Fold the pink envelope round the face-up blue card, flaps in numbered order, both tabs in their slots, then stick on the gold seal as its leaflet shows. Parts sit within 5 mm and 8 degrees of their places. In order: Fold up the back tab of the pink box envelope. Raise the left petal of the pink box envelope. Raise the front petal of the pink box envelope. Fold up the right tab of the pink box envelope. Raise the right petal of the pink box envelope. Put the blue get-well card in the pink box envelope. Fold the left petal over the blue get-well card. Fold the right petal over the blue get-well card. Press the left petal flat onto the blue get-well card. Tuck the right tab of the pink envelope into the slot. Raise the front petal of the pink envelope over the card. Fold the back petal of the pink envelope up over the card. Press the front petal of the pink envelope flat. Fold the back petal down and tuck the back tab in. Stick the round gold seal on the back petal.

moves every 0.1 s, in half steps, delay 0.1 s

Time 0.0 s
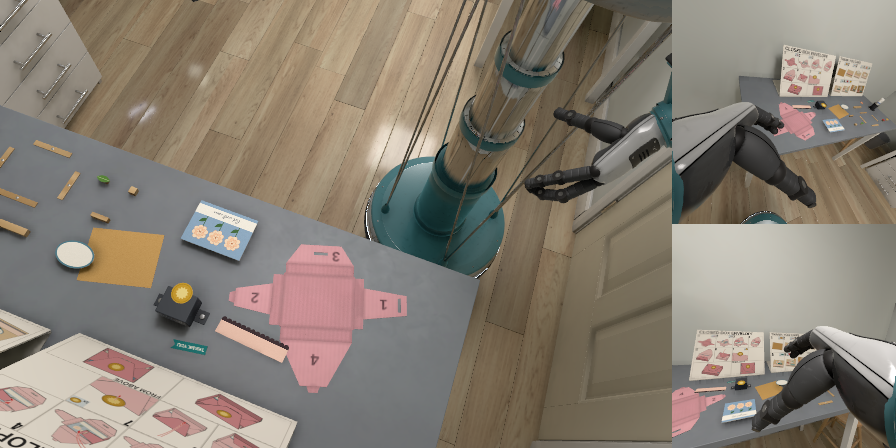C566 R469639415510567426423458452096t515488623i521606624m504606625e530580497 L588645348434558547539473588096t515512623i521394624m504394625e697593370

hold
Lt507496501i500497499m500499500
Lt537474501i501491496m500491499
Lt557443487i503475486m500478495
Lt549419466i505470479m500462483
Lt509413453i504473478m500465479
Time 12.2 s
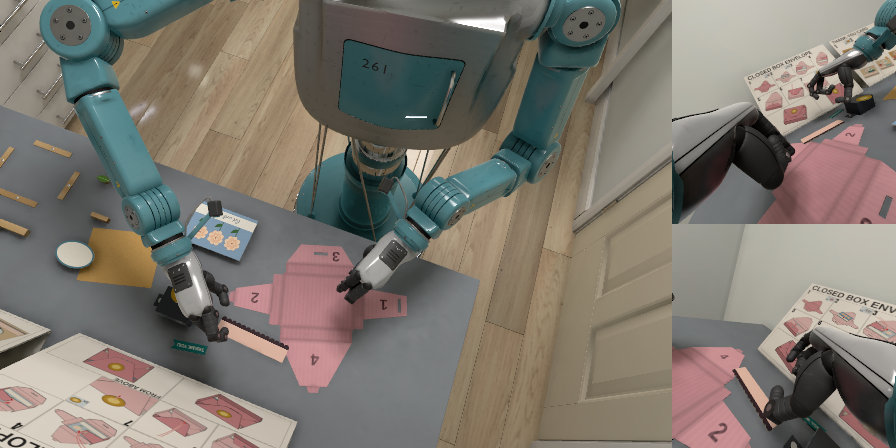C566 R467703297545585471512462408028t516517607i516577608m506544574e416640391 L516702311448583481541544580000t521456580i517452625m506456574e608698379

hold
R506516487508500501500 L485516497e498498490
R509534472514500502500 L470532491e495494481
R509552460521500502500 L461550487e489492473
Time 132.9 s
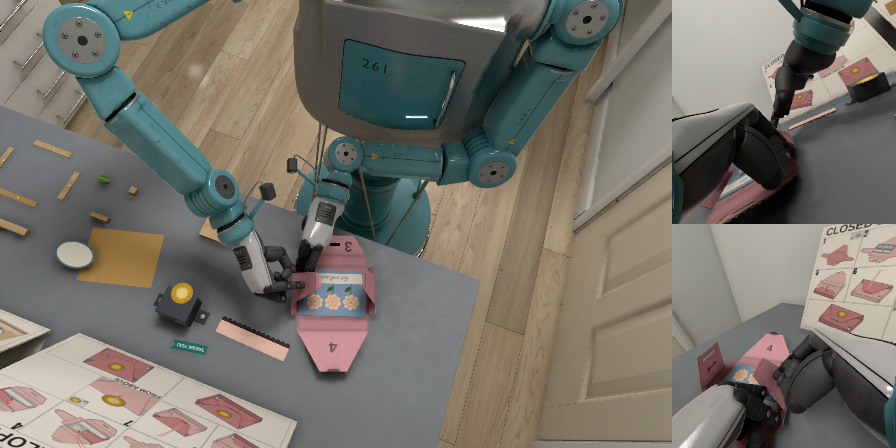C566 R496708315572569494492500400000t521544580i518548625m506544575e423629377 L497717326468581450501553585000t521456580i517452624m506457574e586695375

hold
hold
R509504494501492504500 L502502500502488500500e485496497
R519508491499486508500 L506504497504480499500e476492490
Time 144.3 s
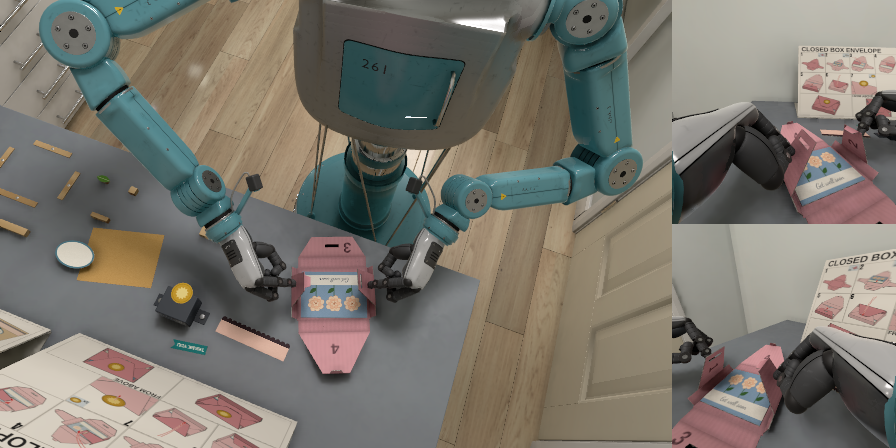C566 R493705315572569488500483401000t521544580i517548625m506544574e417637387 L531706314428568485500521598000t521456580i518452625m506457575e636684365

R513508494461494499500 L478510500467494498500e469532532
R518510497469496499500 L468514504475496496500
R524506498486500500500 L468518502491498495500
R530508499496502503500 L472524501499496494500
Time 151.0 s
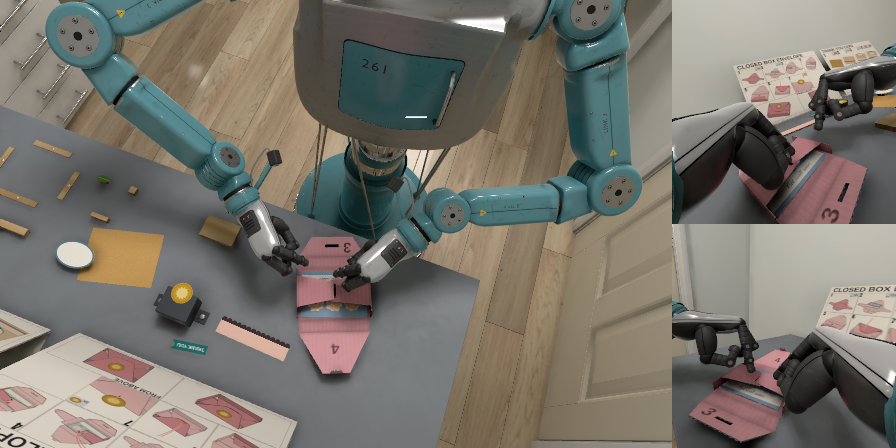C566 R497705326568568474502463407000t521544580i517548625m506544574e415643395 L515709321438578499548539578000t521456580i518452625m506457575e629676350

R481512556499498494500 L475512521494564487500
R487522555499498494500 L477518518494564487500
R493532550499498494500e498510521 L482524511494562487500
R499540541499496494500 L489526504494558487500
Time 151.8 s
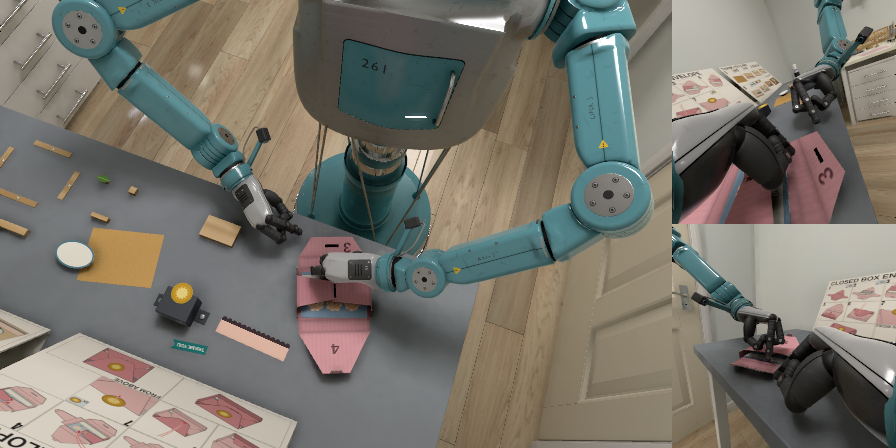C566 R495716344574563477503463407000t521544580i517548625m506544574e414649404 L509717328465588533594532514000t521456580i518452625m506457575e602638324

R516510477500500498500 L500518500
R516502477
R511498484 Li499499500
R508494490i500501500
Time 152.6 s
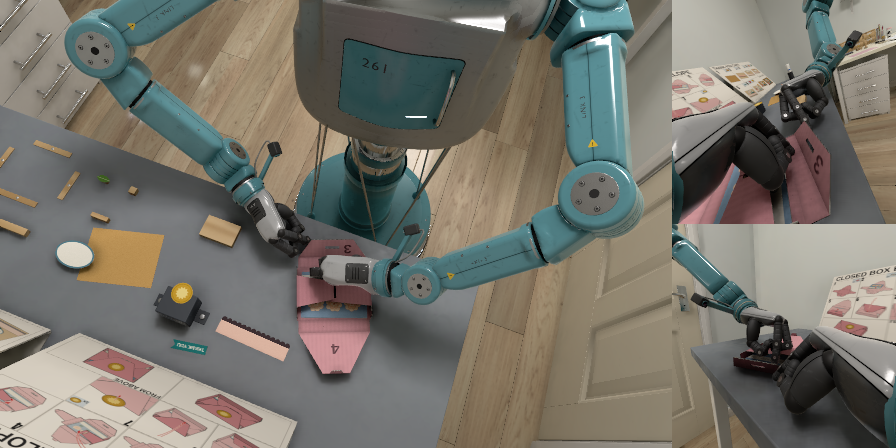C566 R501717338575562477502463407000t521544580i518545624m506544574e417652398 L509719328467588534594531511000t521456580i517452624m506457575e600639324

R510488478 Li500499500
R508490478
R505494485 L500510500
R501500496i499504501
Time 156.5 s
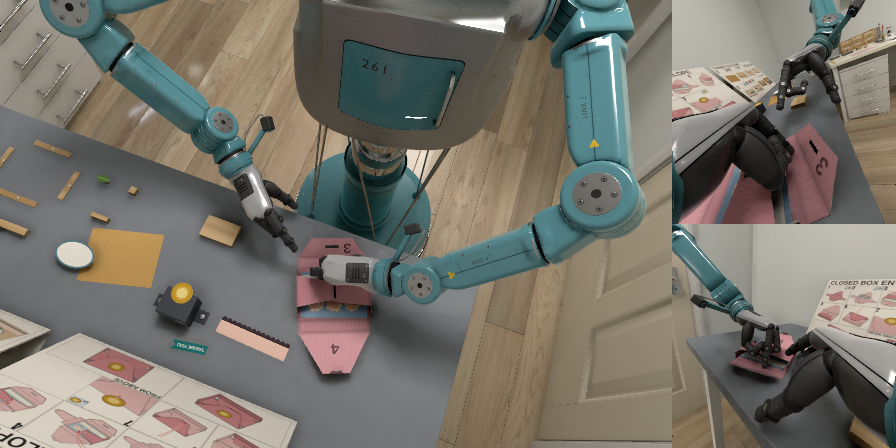C566 R493709344565573478503469405058t516498624i515599626m506544575e410642408 L509718327467588534594531511000t521456580i517450625m506457575e600638324

R509490492503502504500t500513500i500489500 L492458467483500507500
R508492490t500514500i500488500 L490470441481500509500
R510492488502500502500t500511500i500489500 L490486422479500510500i500498501
R510494488502500502500t500503500i500490500 L489498415479500510500i500498501
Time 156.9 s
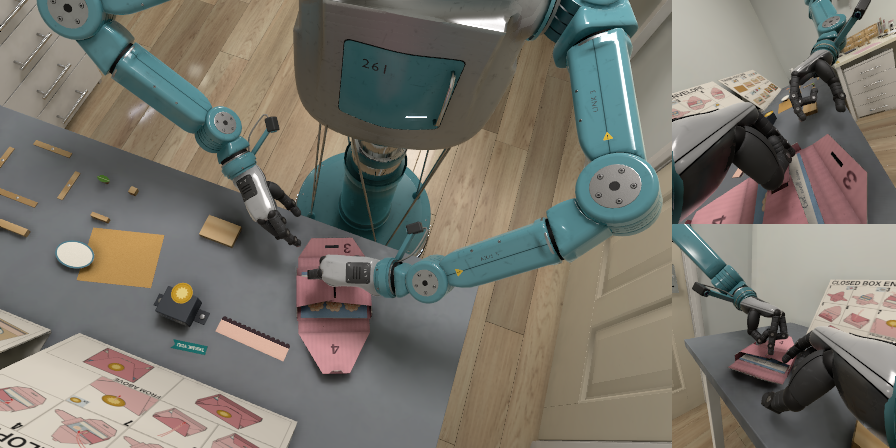C566 R495707343563574479502471404034t515514624i515582626m506544575e411641406 L507709320463590525593536508000t521456580i518454624m506457575e602633323

R510496488503500504500t500501500i500495500 L489510429479500510500
R512498488503500504500t500502500i500497500 L492522453483500509500
R512500490502502502500t500501500i500496500 L496532476489500506500
R512502490502502502500t501509499i501489498m500500497 L498538488
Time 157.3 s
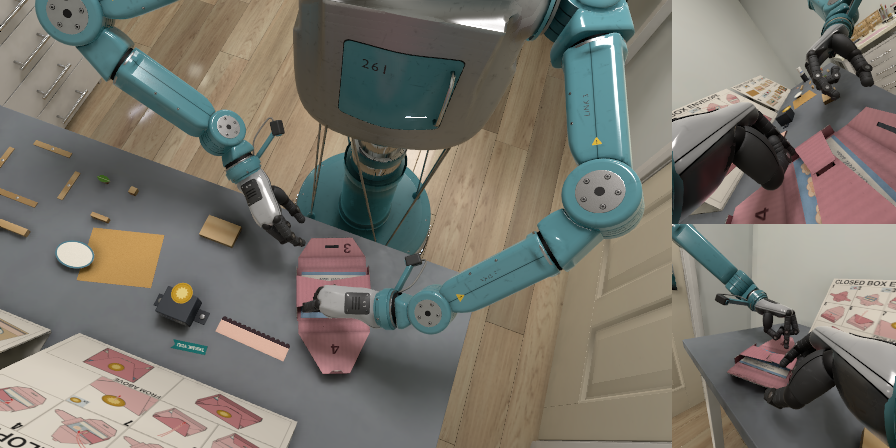C566 R497706340562576481503473404025t515519624i516574626m506544575e412640401 L505711305457590512590543502000t521456580i518453624m506457575e599638324

R513504492502500502500t500502500i500497500m500500499 L500532498
R511506492503500504500t499500500i499503500m500500501 L499520504
R511508492 L499514506
R511510492502500502500m500500501 L501516506
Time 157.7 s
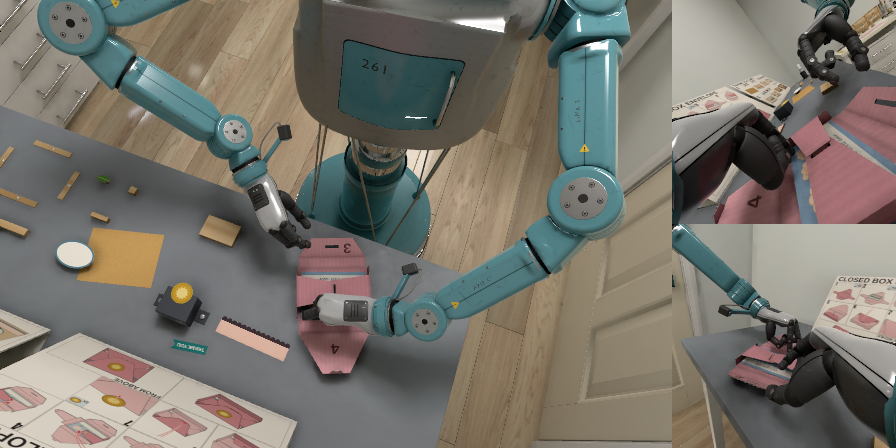C566 R499707338561577482503475403018t516523624i516569625m506544573e413640396 L505717304456589511590544501000t521456580i518453624m506457575e598644325

R509512494504502501500t500499500 L500514502
R509512494i500501500
R507514495503500504500
R508514497503500504500 Li499500500
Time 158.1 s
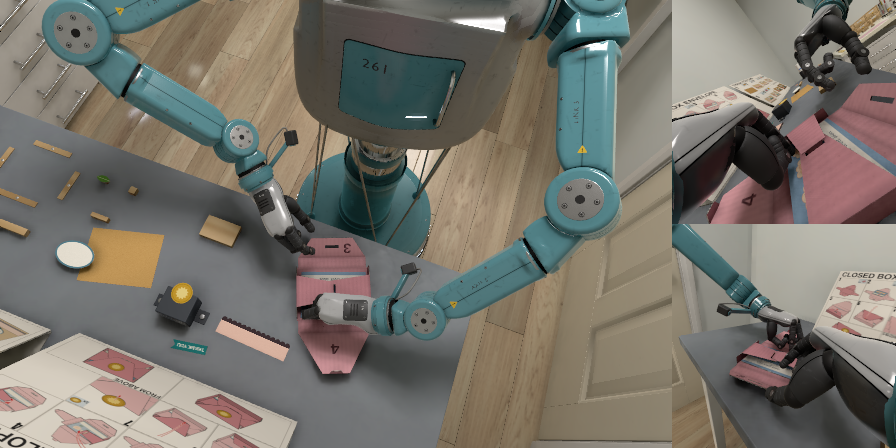C566 R501710337560578483502477403022t515521624i515572625m506544574e415641392 L505718305456589510590544501000t521456580i518452625m506457575e597646326

R506514497
R506514499502500502500
R506512499502500502500 Li500499500
R504510499
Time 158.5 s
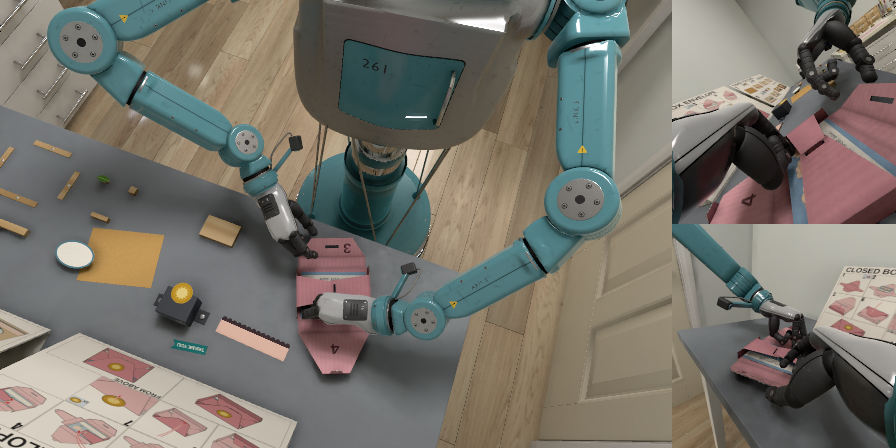C566 R503712337558580484503478402022t515521624i515573625m506544574e417642390 L505718305456589510590544501000t521456580i517452624m506457575e597646326

hold
R500502498 Li499498501
Li499499501
Li499498501
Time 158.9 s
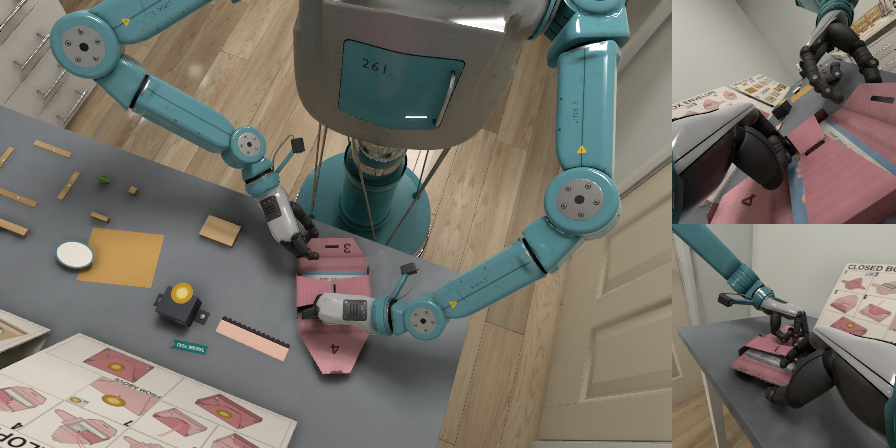C566 R503714336558580484503479402022t515521624i515573625m506544574e417642389 L505718305456589510590544501000t521456580i517453624m506457575e597646326

hold
hold
hold
R500500498501500496500t500503500i500497500
R499502496503498491500t500505500i500495500 Li499500500
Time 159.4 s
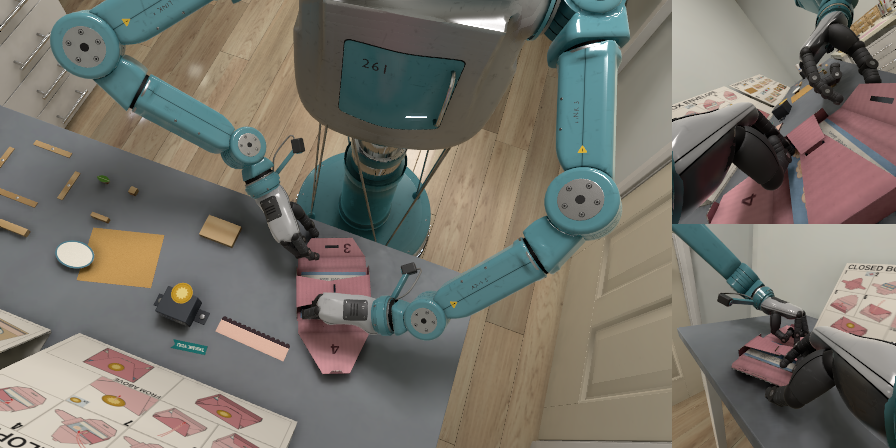C566 R503714336558580484503479402022t515521624i515572625m506544574e417642389 L505718305456589510590544501000t521456580i517452625m506457575e597646326

R497502496502498489500 Li500501500
R497502494502498487500t500504500i500495500 L500506502i499500500
R497502494502498487500t500504500i500495500
R499502494502498487500t500504500i500495500 L498506502
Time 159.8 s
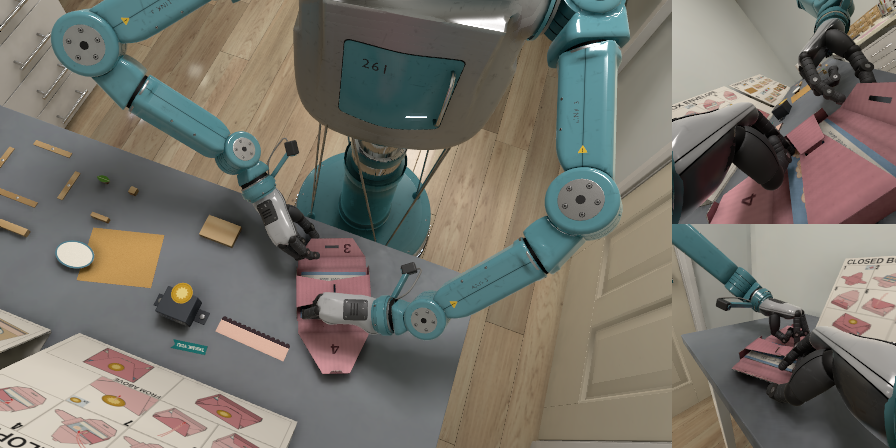C566 R503714336565575487502480402014t515526624i515567625m506544574e417644391 L505718305456589510590544501000t521456580i517452625m506457575e597646326

R499502496502498487500t500504500i500495500 L499506504
R497502496502498487500t500504500i500495500 L499506504
R497502494502498487500t500505500i500495500 L499506504500500500500
R497502496502498487500t500499500i501495500
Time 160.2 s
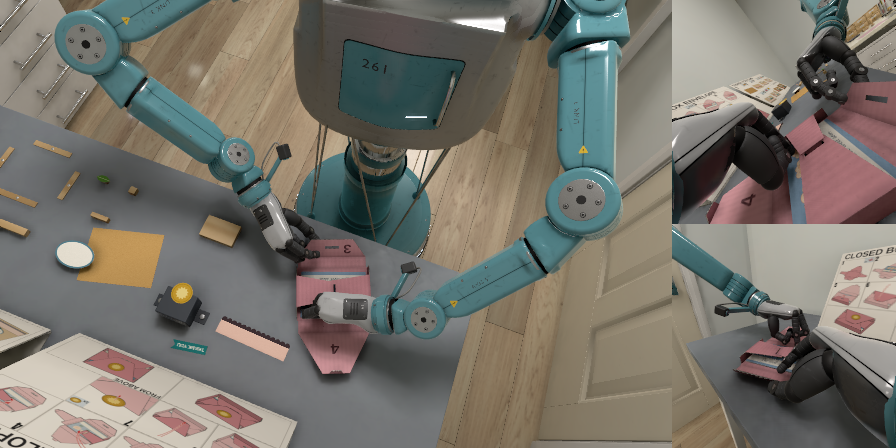C566 R503714335571569489502481402007t515530625i516561626m506544574e416647395 L505718305456589510590544501000t521456580i517452625m506457575e598645326

R499500496502498489500i501495500
R497502496502498489500i501495500
Ri500495500 Li499500500
R498500498t500503499i500498499 Li499500500
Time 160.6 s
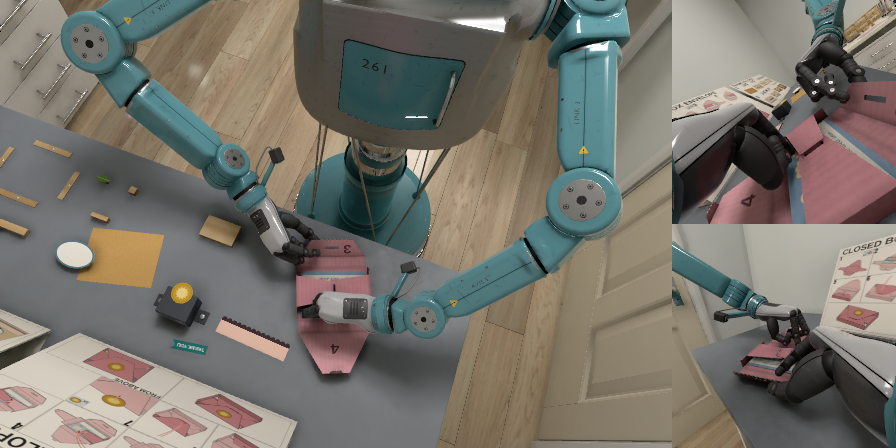C566 R503714334577564491503483402006t515529625i517555626m506544574e416652398 L505718305456589510590544501000t521456580i517452625m506457575e598646326

R501494494504500499500t501509498i501494497m500500499 Li499500500
R501490492512500500500t501515496i502490495m500500497 Li500501500
R502486487516500501500t501517495i502488495
R501484484518500501500t501510497i501493497m500500497
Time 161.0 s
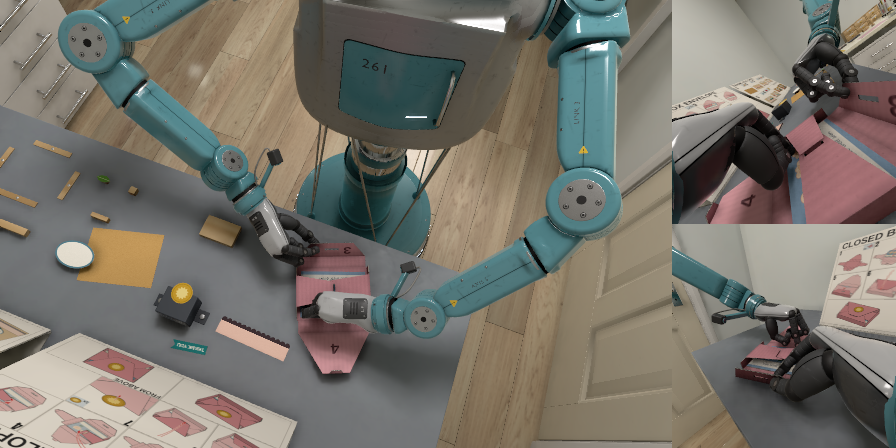C566 R503713333577564494502488401000t515536623i517548623m506544572e416650397 L505718305456589510590544501000t521456580i517452625m506457575e598646326

R500484478520500500500i501493497m500500497
R499486474522500500500t501510497i501491496m500500497
R499490472525500502500t501511496i502491496m500500497 L500508502
R499492470527500501500t501512496i502490496m500500497
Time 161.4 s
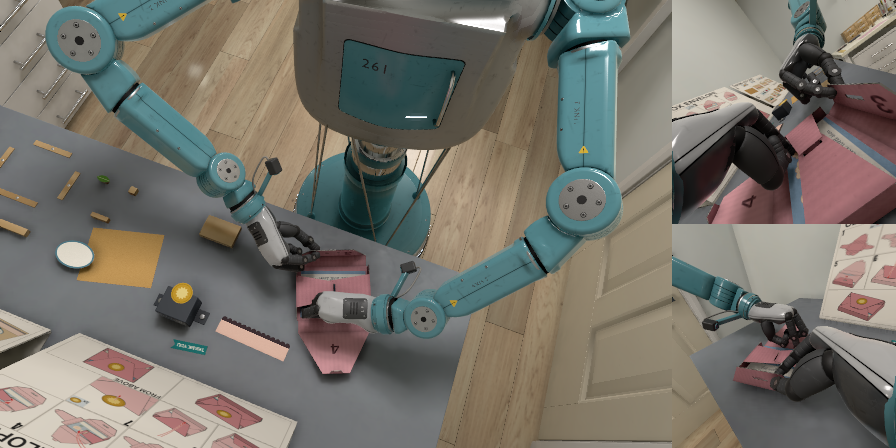C566 R503710329577564504502504400000t516536623i517548623m506544569e417641388 L504718305456589510590544501000t521456580i517452625m506457575e598646326

R499496472522500500500m500500497
R500498478516500501500m500500497
R500500488i501489495m500500497
hold
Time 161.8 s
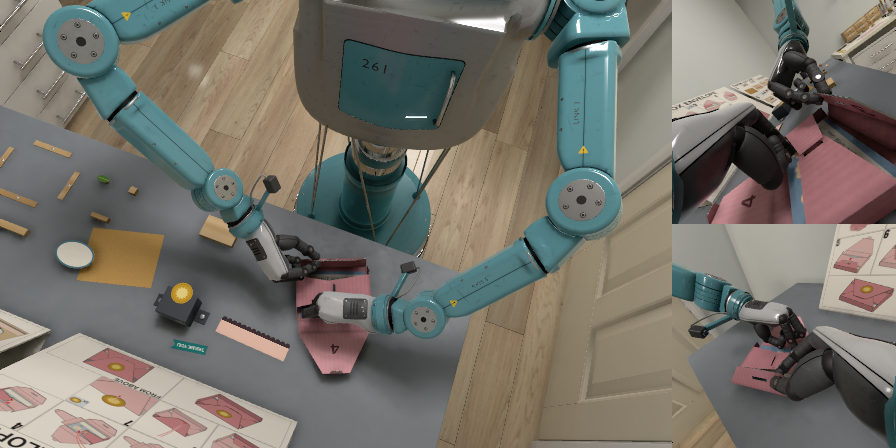C566 R503709325576563513502518402000t516536623i518548624m506544565e421632379 L505718305456589510590544501000t521456580i517452625m506457575e598646326

hold
Rm500501499
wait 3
R499500494
R500498490
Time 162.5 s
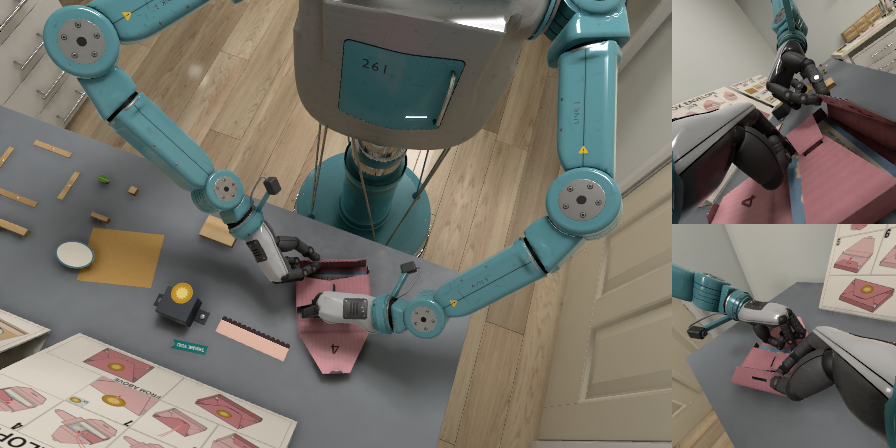C566 R503709325576563514502518402000t516536623i517548624m506545563e422631378 L505718305456589510590544501000t521456580i517452625m506457575e598646326

R500498488 Li500502499
R500496490
R499498494 Li500503499
R499500496 Li499500500
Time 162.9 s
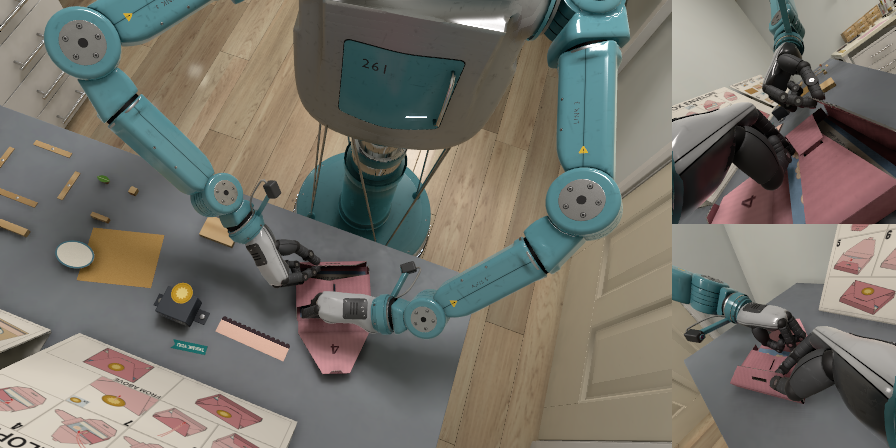C566 R503708323576563514502518402000t516536623i517548624m506545563e422631377 L504718305456589510590545501000t521456580i517452624m506457575e598646326

Li500501500
Li500502499
hold
hold
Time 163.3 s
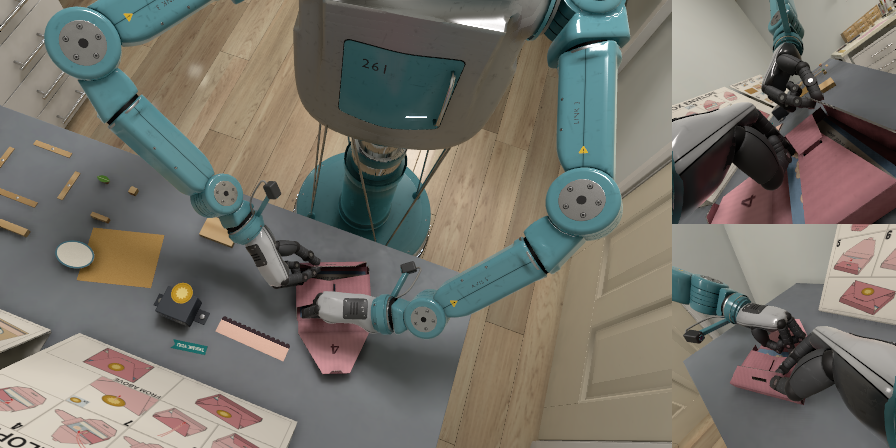C566 R503709322576563514502518402000t516536623i517548624m506545563e423631377 L504718305456589510590544501000t521456580i517453624m506457575e598646326

hold
hold
R499500496t501519492i504482490
R499500494t502525489i505476486 Li500499500
hold
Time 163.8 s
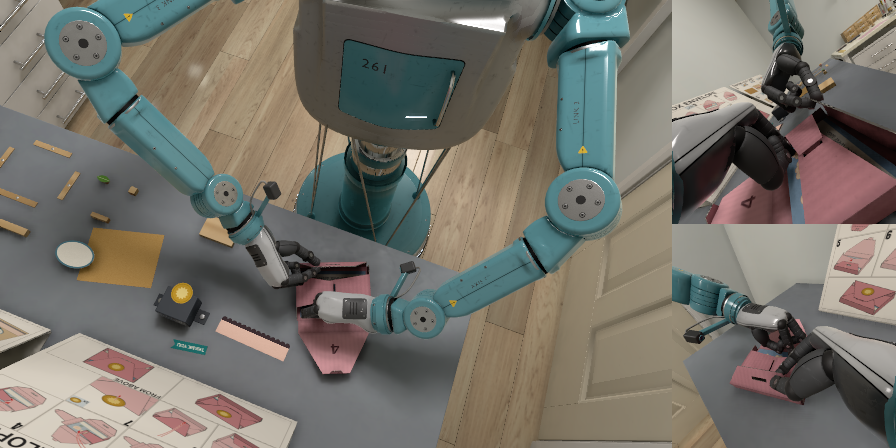C566 R503709322576563514502518402000t516536623i517548624m506545563e423631377 L504718305456589510590544501000t521456580i517454624m506457575e598646326

R498500500t501526489i505476486
R498502513498500500500
R496504525494498499500t501519492i504481490
R497504527490498500500t500506498i501493497
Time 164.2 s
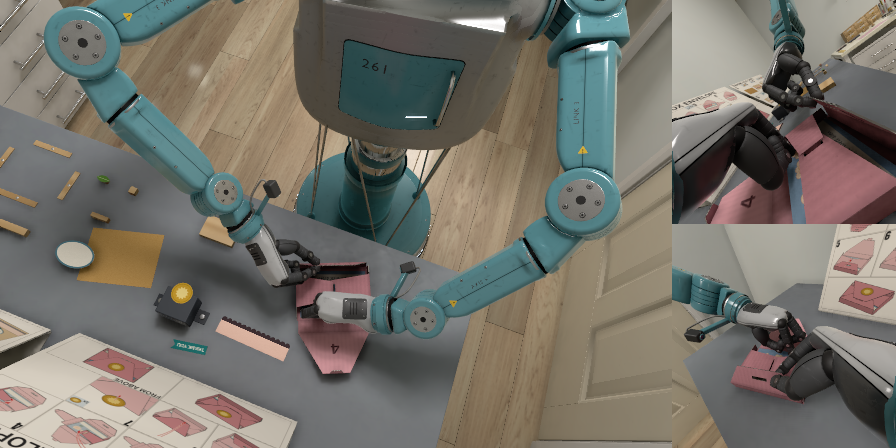C566 R503709324576563513502517402000t516538623i517548624m506545563e422631377 L504719305456589510590544501000t521456580i518454624m506457575e598646326

R498502523486500498500t500499500i500500499e484520527 Li499498501
R501502518484500499500t500498500i500501500e486524527
R501502516484500499500t501498500i500502500
R500502510t501498500i500502500 L500502498
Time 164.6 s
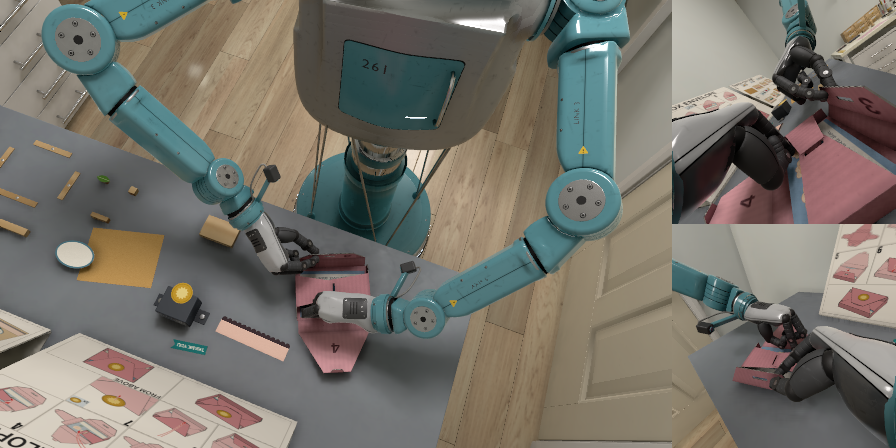C566 R503709328576564506503507400000t516535623i517549624m506545563e419635383 L504719305456589510590544501000t521456580i517452624m506457575e598646326

R497498505t500494500i499508500m500500502 L500498498
R482482499t499493500i498512501m500501504 L501488496
R463468498t499494501i498511502m500500505 L501482496498498498500
R449464499i499508502m500498507 L503480495489496496500
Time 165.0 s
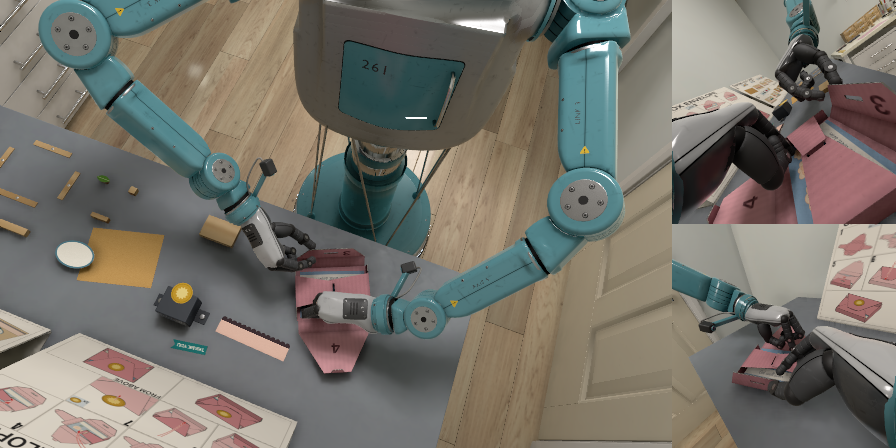C566 R500707329577564505503504400009t516528623i516559624m506545566e417636387 L505717305456589510590544501000t521456580i517452624m506457575e598645325

R444470496t499500501m500499504 L506484497478492492500
R448480481t500502500i500502500 L511486494467488487500
R456492459504500499500m500500502 L517490491459484485500
R465500429508500499500m500500502 L521494490454482484500
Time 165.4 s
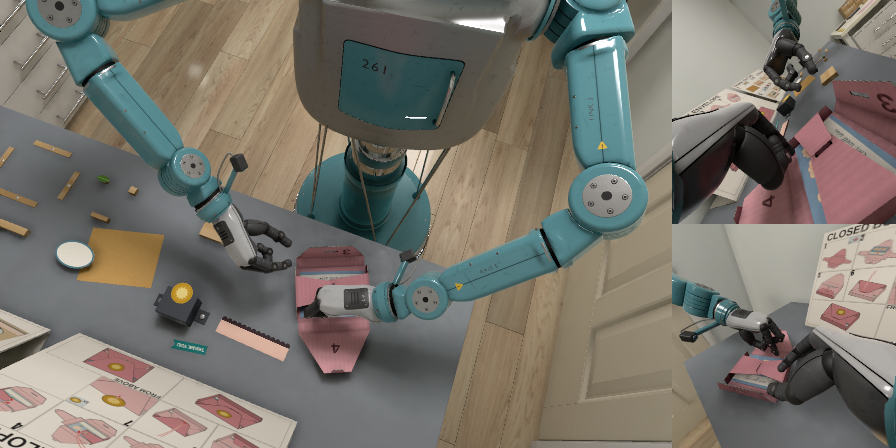C566 R489702326577564505503504400011t515528624i516564626m506544571e413634395 L506714303463592490593538500000t521456580i517452624m506457575e603640324

R475506403510500498500t500501500m500500502 L521500492454482484500
R487514391510500498500m500500502e541544434 L519508493454484484500
R499520389510500498500e554548425 L517514493457484485500
R509524393508502499500e566548423 L509516496465486488500
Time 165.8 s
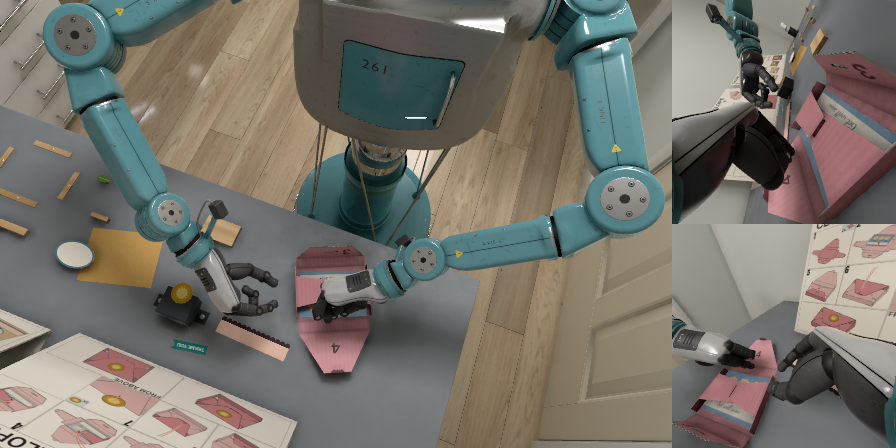C566 R485703306578562510504511401010t515529624i515564625m507544574e418640386 L511714300477587457596526501000t521456580i517452624m506457575e609643325

R517524400506502499500 L504518499474490490500
R519524422506502499500 L500522502485494495500
R518520442504502501500 L500526502
R513512469502502502500e534520476 L500516500
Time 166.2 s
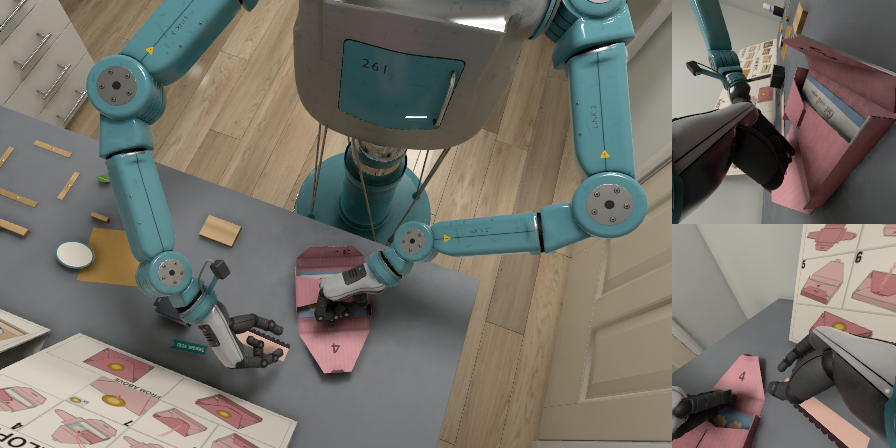C566 R488708288579560513504517402010t515529624i515565625m507544574e432649371 L512718299485580442598521503000t521456580i517452624m506457575e608649327

R506506489e513512494 Li500499500
hold
hold
L502508502
Rt504502500i500503501m500500501 Li500499501
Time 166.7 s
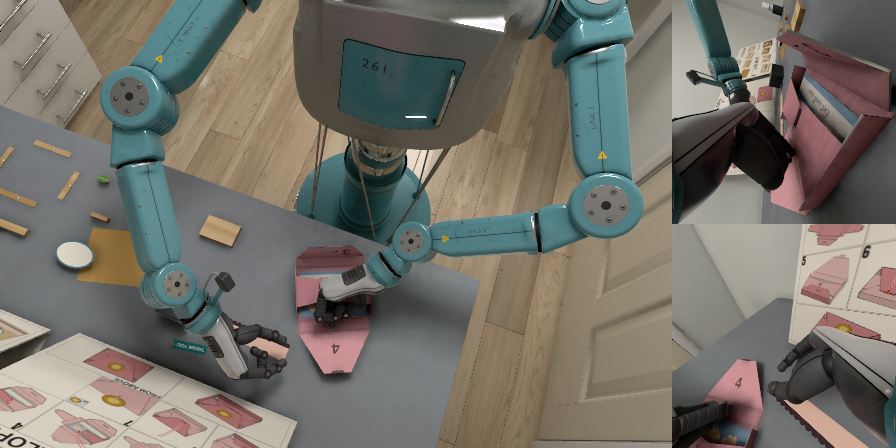C566 R489709285578561513503518402010t515529624i515565625m507544574e437651368 L512719299485580441598522503000t521456580i517454624m506457575e608651328

Rt526513497i499522500m499502517
Rt545532485i502553491m497527545 Li500498501
Rt545548469i505564479m495578544
Rt520555458i510549476m498598513
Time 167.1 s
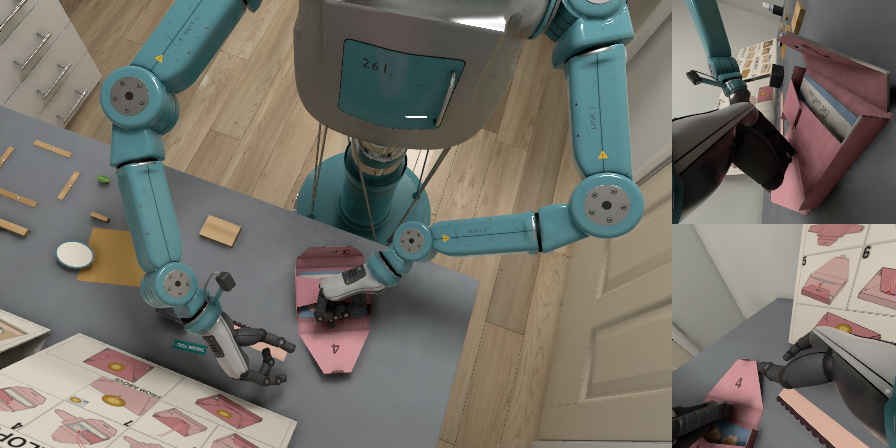C566 R489709285578561513503517402016t553549617i516603623m504557610e437651368 L512719299484579441598522503000t521456580i517452624m506457575e608651328

Rt495546464i509524483m501580481
Rt488528477i506509492
Rt493509492i501499501m501510490
Rt498494505i494478517m500481512 Li499498501
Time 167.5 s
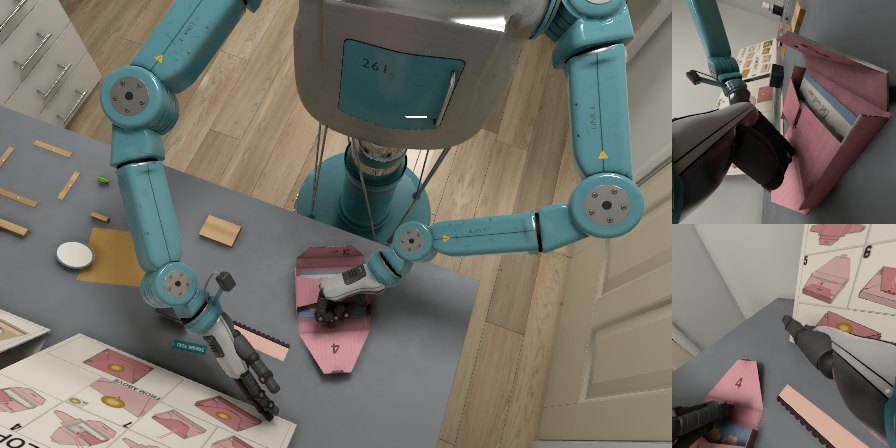C566 R489709285578561513503517402028t560602574i526639602m504652605e437651368 L512719299484579441598522503000t521456580i517453624m506457575e608651328

Rt495478513i491445527m499433520
Rt484465513i493423519m501402487
Rt471457503i498433505m502422457 Li500499500
Rt472463496m502463453 Li499500500
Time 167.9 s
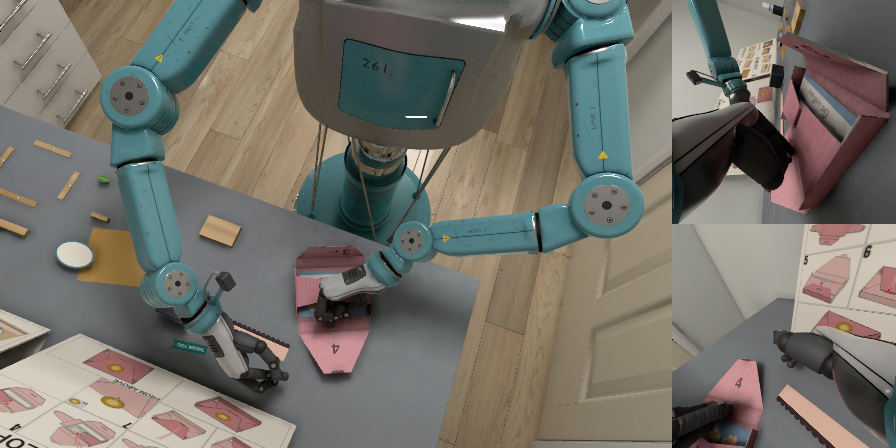C566 R489709285578561513503517402000t547576588i516573629m504563612e437651368 L512719299484579441598522503000t521456580i517452625m506457575e608651328

Rt480475493i501487497 Li500501500
Rt491490497i500497499m501498491 Li499500500
Rt494497496i500498499 Li500499500
R505510491t497499498
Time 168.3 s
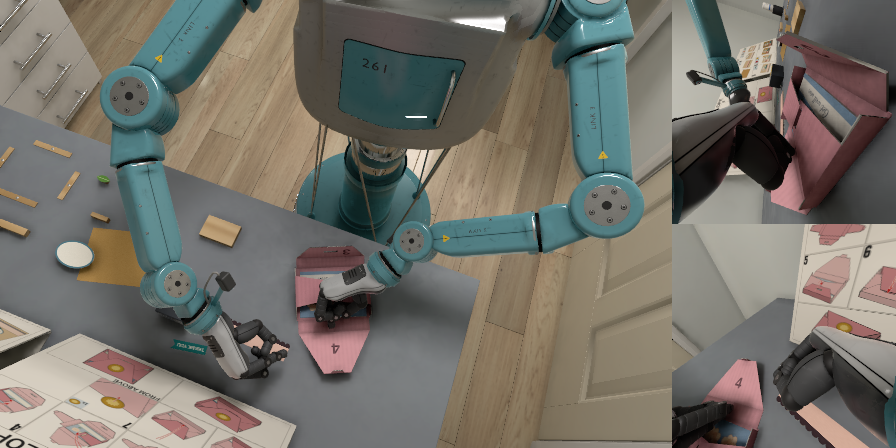C566 R489709285578561513503517402000t523545583i517549625m506544575e437651368 L512719299484579441598522503000t521456580i517453624m506457575e608651328

R514528473t499499498 Li499497501
R523540468t499500498 Li500498501
R530542474i500502501 Li499496501
R536536487500500500500i500502501 Li500497501
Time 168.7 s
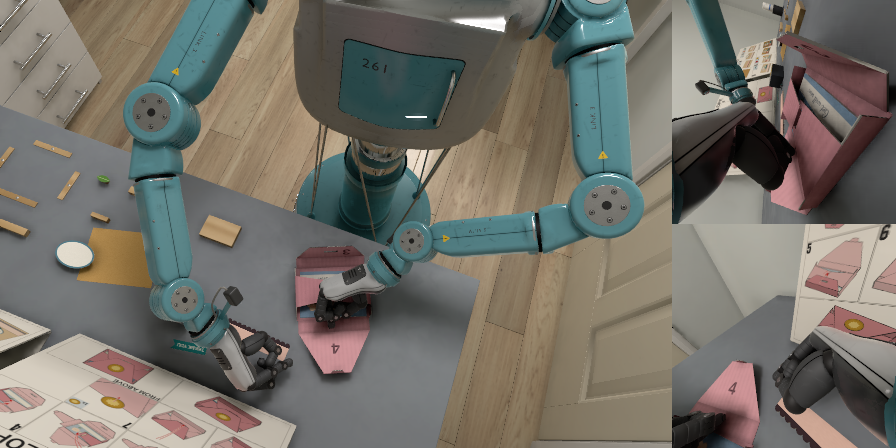C566 R493715280578561513503518402000t521543581i518545624m506544574e445655364 L512719299484579441598522503000t521456580i517452625m506457575e608651328

R544526496
R545514500
R537506502
R531502501
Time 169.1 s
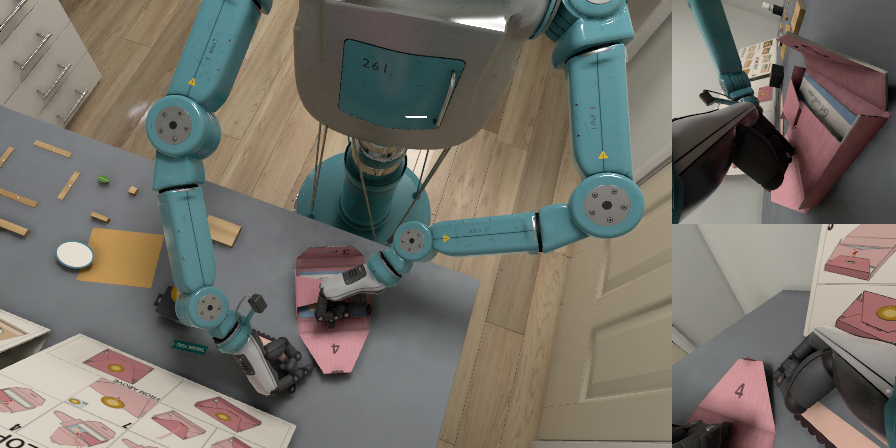C566 R501719280578561513503517402000t521544580i518547624m506544574e452659362 L513719299484579441598522503000t521456580i517452625m506457575e608651328

R529500501
R523490504i499501500
R512472512e464472502 Li499498501
R504458522
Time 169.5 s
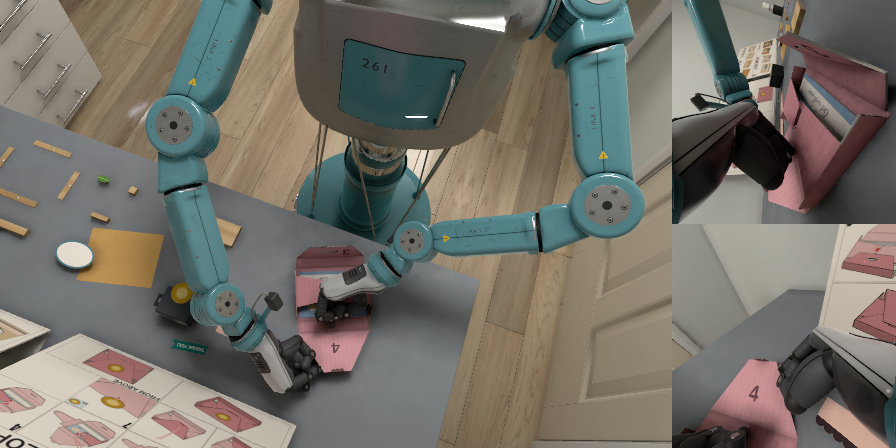C566 R507718280578561513503517402000t521544580i517547624m506544574e452659362 L513719299484579441598522503000t521456580i517452625m506457575e608651328

R501458530
R500464533
R500472535i499503501
R498480535
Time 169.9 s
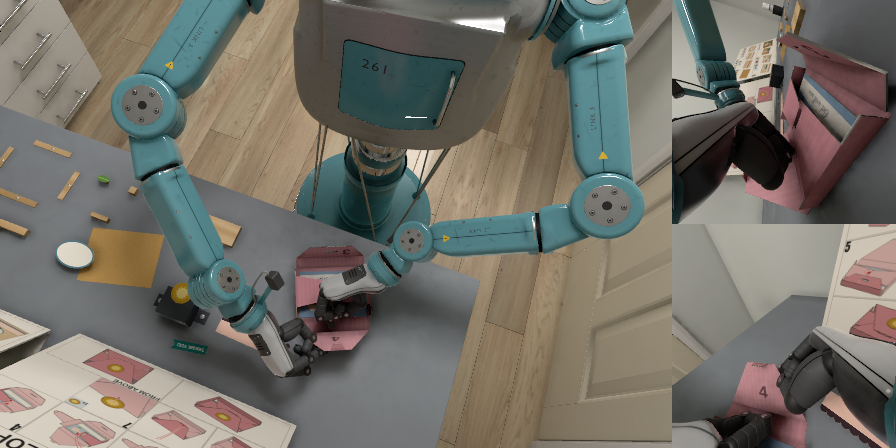C566 R507710287578561513503517402000t521544580i517546624m506544574e441650364 L512719299484579441598522503000t521456580i517452625m506457575e608651327

R498486533i499503501
R499492527
R499496518
R499500506
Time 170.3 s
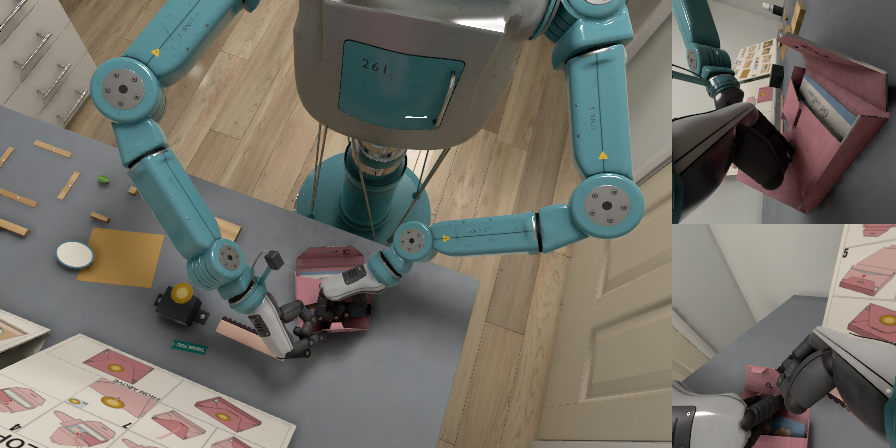C566 R507707293578561513503517402000t521544580i517550625m506544574e435645367 L512719299484579441598522503000t521456580i517452625m506457575e608651328

R499502492i500498499
R497510474
R497520460 Li500499500
R494532456i500502501
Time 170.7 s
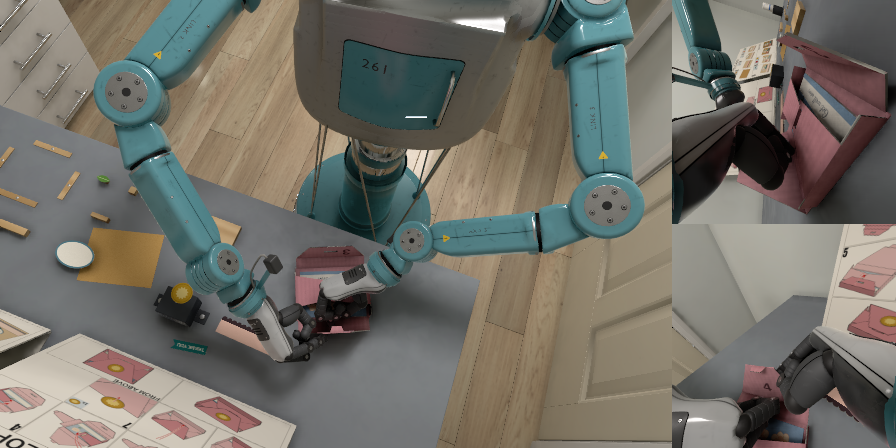C566 R506708290578561513503517402000t521544580i517549625m506544574e436647367 L512719299484579441598522503000t521456580i517451625m506457575e608651328

R489542461 Li499498501
R480546481i500498499 Li499496501
R470542505i500497499 Li499497501
R472530515 Li499498501
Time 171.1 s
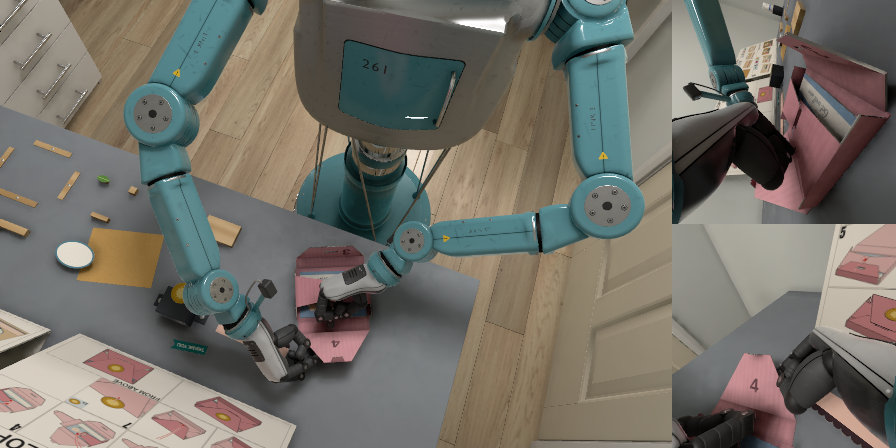C566 R504717285578560514504518402000t521544580i517549625m506544574e444656365 L512719299484579441598522503000t521456580i517451625m506457575e608651327

R483514509i500499500 Li499497501
Li499500500
Li500501499
hold
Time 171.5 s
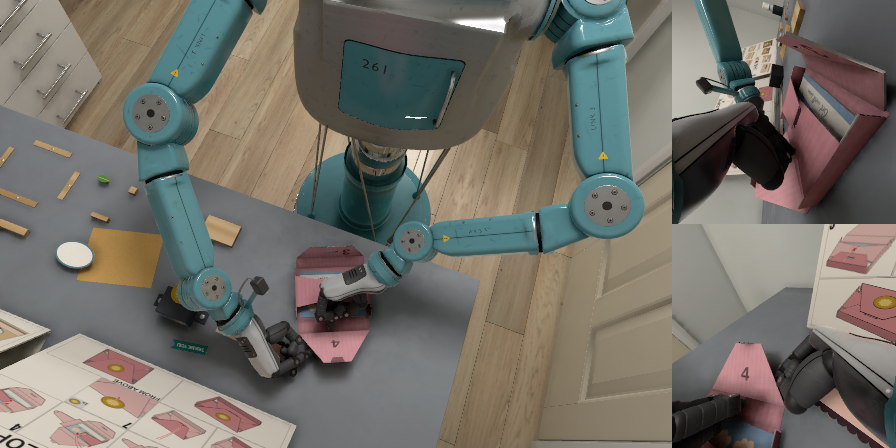C566 R501719286578561513503517402000t521544580i517548625m506544574e443658367 L513719299484579441598522503000t521456580i517452625m506457575e608651328

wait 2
Li499500500
Li500499500
Li500498500
hold
L502504502
L502490502i499497501
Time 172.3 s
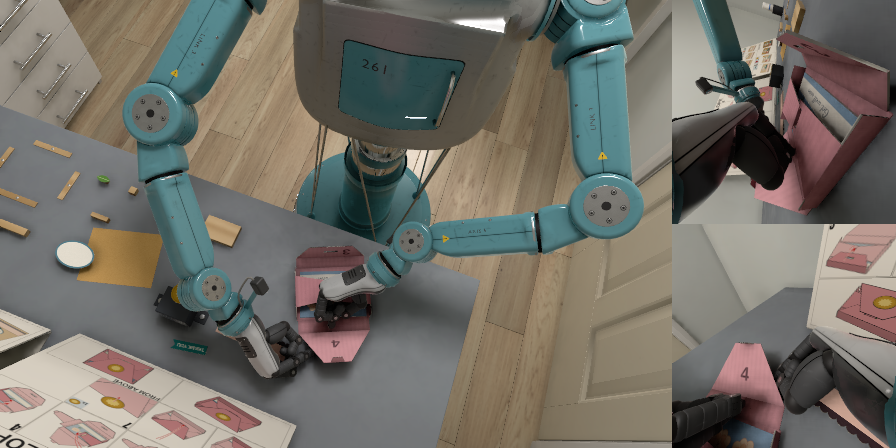C566 R501719286578561513503517402000t521544580i517548624m506544574e443658367 L512719299484579441598522503000t521456580i517453624m506457575e608651328

L500472502
L495454507509502505500i500498501
L489452518516504511500e511466492
R500502500 L483464542523504516500e514484498
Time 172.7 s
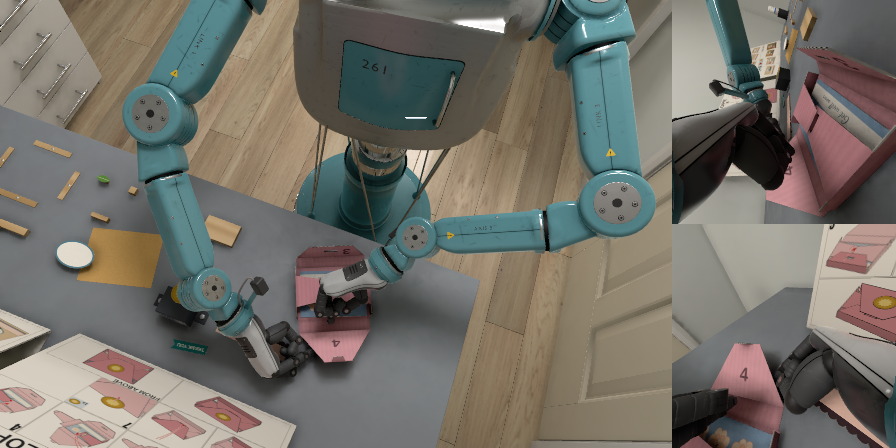C566 R501719286578561513503517402000t521544580i517547624m506544574e443658367 L512712301482582445597523503000t521456580i517452625m506457575e609647326

L479478565528506519500e515510505
L477492579528506521500e516532511
Ri500501500 L477502579528506521500
L480516560526506520500
